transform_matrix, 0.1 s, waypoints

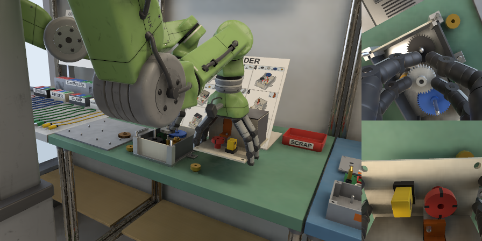R 359 -196 66, 7 0 -100, 1 100 0, 124, tips 18 -71 147, 18 69 147, -18 69 147, -18 -70 147. L 379 1 92, -25 13 -96, 47 88 0, 3, tips 18 11 145, 18 -8 144, -18 -20 148, -18 20 147. Base. Camera -265 -447 335, 82 50 -29, 53 -85 3
right matrix: -0.997 0.007 0.073 0.359 0.007 1.000 0.000 -0.196 -0.073 0.000 -0.997 0.066; gripper: 0.124; thumb: 0.018 -0.071 0.147; index: 0.018 0.069 0.147; middle: -0.018 0.069 0.147; ring: -0.018 -0.070 0.147
left matrix: -0.845 0.475 -0.246 0.379 0.456 0.880 0.132 0.001 0.279 -0.001 -0.960 0.092; gripper: 0.003; thumb: 0.018 0.011 0.145; index: 0.018 -0.008 0.144; middle: -0.018 -0.020 0.148; ring: -0.018 0.020 0.147
base: 0.000 0.000 0.000

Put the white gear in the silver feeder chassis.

right matrix: -0.997 0.007 0.075 0.359 0.007 1.000 0.000 -0.196 -0.075 0.000 -0.997 0.068; gripper: 0.109; thumb: 0.018 -0.042 0.152; index: 0.017 0.027 0.150; middle: -0.018 0.019 0.149; ring: -0.018 -0.012 0.147
left matrix: -0.848 0.472 -0.242 0.379 0.453 0.882 0.134 0.001 0.277 0.004 -0.961 0.088; gripper: 0.000; thumb: 0.018 0.007 0.142; index: 0.018 -0.001 0.141; middle: -0.018 -0.002 0.140; ring: -0.018 0.002 0.140
